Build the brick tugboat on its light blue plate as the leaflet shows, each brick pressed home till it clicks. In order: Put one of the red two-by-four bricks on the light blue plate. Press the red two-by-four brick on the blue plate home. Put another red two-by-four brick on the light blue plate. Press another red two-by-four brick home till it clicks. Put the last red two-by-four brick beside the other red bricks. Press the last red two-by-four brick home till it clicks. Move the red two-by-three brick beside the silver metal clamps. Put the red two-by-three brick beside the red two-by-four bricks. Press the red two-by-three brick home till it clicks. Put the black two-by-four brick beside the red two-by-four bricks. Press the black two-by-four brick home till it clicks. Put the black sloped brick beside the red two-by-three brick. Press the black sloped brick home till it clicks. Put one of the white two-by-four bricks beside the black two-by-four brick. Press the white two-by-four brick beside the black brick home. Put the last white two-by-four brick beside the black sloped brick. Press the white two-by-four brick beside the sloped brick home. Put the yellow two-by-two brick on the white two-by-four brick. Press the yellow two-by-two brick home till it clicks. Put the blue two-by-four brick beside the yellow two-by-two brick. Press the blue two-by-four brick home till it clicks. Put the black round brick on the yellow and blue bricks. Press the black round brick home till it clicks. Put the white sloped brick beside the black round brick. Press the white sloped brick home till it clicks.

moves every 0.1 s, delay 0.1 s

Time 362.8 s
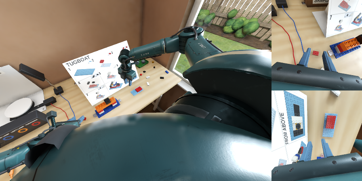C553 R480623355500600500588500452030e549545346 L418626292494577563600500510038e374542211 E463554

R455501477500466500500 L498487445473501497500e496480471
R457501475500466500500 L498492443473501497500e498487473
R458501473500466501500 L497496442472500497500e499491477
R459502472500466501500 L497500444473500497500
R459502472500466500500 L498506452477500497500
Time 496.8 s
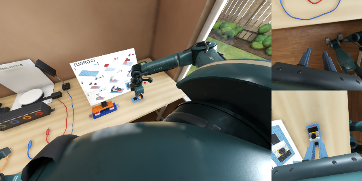C550 R501630345501600500539500408013e572549339 L399624237501600500600499510038e379538171 E462551

R506464488
R511464480500500500540
R514474476499500500540
R514486476499500500540
R509495485500500500540
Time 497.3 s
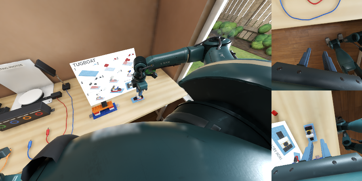C550 R506615337500600500539500408032e581544336 L399624237501600500600499510038e379538171 E462551

R503499494500500500533
hold
hold
hold
hold
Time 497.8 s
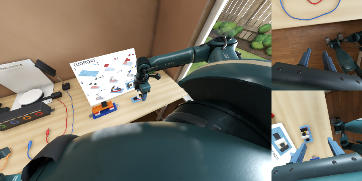C550 R508614334500600500539500408070e581544335 L399624237501600500600499510038e379538171 E462551

hold
hold
hold
hold
hold
